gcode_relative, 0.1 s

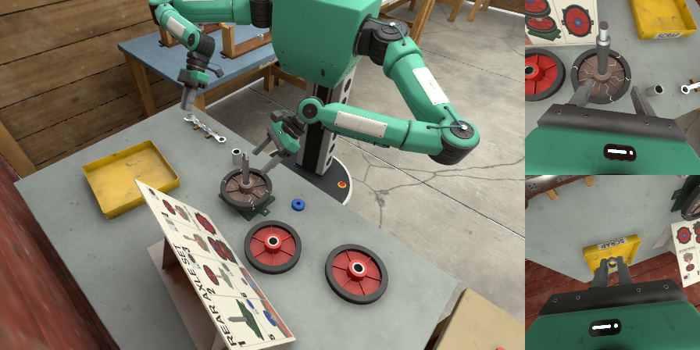R 550 -228 164, 62 10 -78, 12 97 23, 18. L 581 111 130, 57 -40 -72, -57 -82 0, 73. Base. Camera 1112 488 764, -56 -39 -73, -59 81 2

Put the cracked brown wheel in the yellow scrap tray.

T1 G91 G1 X0.0 Y0.0 Z0.0 A0.0 B0.0 C0.0 S0.1
T2 G91 G1 X7.2 Y2.8 Z1.6 A0.1 B0.0 C0.5 S72.7
